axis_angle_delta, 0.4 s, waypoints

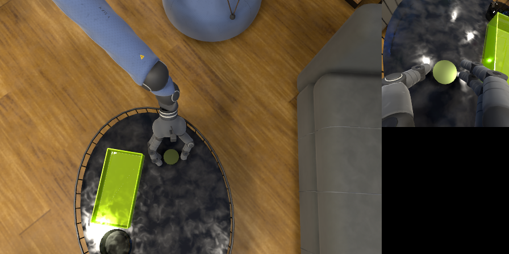R 972 -114 418, 65 6 -76, 21 -97 11, 68, tips 0 -46 176, 15 45 178, -15 44 178. Camera 1108 -35 1479, -23 -2 -97, -8 100 0

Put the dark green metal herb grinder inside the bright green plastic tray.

position: 0.0 0.0 0.0; gripper: 4.7; thumb: 0.0 1.2 0.0; index: 0.0 -1.2 0.0; middle: 0.0 -1.2 0.0
